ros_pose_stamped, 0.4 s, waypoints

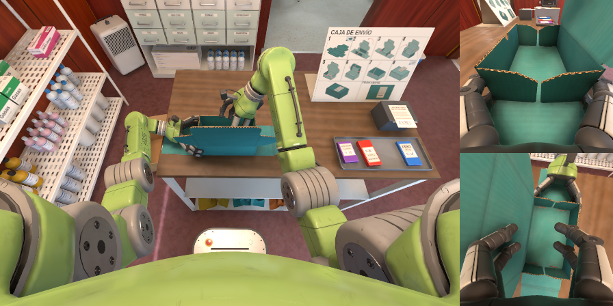R 483 7 177, -7 47 -88, 99 17 1, 59, tips 18 -38 147, 18 38 147, -18 38 147, -18 -36 147. L 531 114 28, 0 -94 -34, -100 1 -1, 126, tips 19 83 138, 18 -77 142, -18 -77 143, -18 84 139. Base. Head 0 63. Camera 97 1 721, 45 0 -89, 0 -100 0
right_pose: {position: {x: 0.4826, y: 0.0066, z: 0.1767}, orientation: {x: -0.624, y: -0.743, z: -0.159, w: 0.183}}
right_gripper: {position: 0.0592}
right_thumb: {thumb_x: 0.0185, thumb_y: -0.0376, thumb_z: 0.1466}
right_index: {index_x: 0.0184, index_y: 0.0376, index_z: 0.1465}
right_middle: {middle_x: -0.0184, middle_y: 0.0383, middle_z: 0.1467}
right_ring: {ring_x: -0.0184, ring_y: -0.0362, ring_z: 0.1467}
left_pose: {position: {x: 0.5314, y: 0.1140, z: 0.0282}, orientation: {x: 0.575, y: -0.582, z: 0.407, w: 0.406}}
left_gripper: {position: 0.1261}
left_thumb: {thumb_x: 0.0186, thumb_y: 0.0830, thumb_z: 0.1383}
left_index: {index_x: 0.0184, index_y: -0.0766, index_z: 0.1425}
left_middle: {middle_x: -0.0184, middle_y: -0.0765, middle_z: 0.1428}
left_ring: {ring_x: -0.0184, ring_y: 0.0843, ring_z: 0.1390}
base: {forward: 0.0000, left: 0.0000, turn_left: 0.000}
head: {pan: 0.000, tilt: 1.098}

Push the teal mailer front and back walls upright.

right_pose: {position: {x: 0.4976, y: 0.0066, z: 0.1767}, orientation: {x: -0.641, y: -0.731, z: -0.153, w: 0.175}}
right_gripper: {position: 0.0623}
right_thumb: {thumb_x: 0.0185, thumb_y: -0.0398, thumb_z: 0.1466}
right_index: {index_x: 0.0184, index_y: 0.0396, index_z: 0.1465}
right_middle: {middle_x: -0.0184, middle_y: 0.0403, middle_z: 0.1467}
right_ring: {ring_x: -0.0184, ring_y: -0.0412, ring_z: 0.1467}
left_pose: {position: {x: 0.5303, y: 0.1140, z: 0.0255}, orientation: {x: 0.578, y: -0.580, z: 0.406, w: 0.406}}
left_thumb: {thumb_x: 0.0186, thumb_y: 0.0629, thumb_z: 0.1453}
left_index: {index_x: 0.0184, index_y: -0.0425, index_z: 0.1505}
left_middle: {middle_x: -0.0184, middle_y: -0.0315, middle_z: 0.1488}
left_ring: {ring_x: -0.0184, ring_y: 0.0312, ring_z: 0.1490}
base: {forward: -0.0004, left: -0.0006, turn_left: 0.001}
head: {pan: 0.003, tilt: 1.094}
